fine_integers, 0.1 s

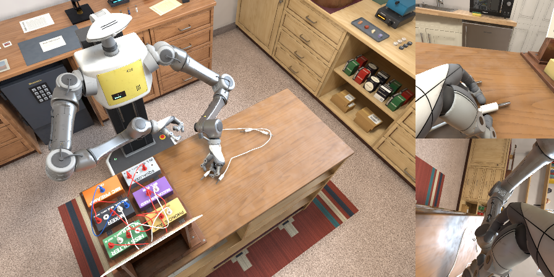R 432 135 120, 63 54 -56, -65 76 0, 12, tips 16 31 122, 18 71 123, 7 47 80, -11 43 71. L 624 164 -2, 15 -65 -74, -97 -23 0, 12, tips 17 -31 122, 18 -71 124, 7 -47 80, -11 -43 72. Base. Camera 1171 -192 1288, -47 30 -83, 52 85 2
43171,13461,11998,-7658,20600,4034,1245,1640,3062,12216,1804,7120,12347,687,4735,7969,-1107,4331,7108,62387,16390,-163,20223,-16000,7753,1156,1656,-3140,12183,1799,-7123,12357,696,-4708,8038,-1080,-4344,7168,0,0,0

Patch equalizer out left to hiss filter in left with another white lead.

43222,13486,11977,-7657,20608,4035,1227,1658,3021,12220,1795,7103,12348,685,4743,7987,-1109,4339,7070,62376,16418,-335,20230,-15989,7734,928,1655,-3337,12183,1800,-6821,12355,694,-4716,8056,-1057,-4295,7225,11,2,1
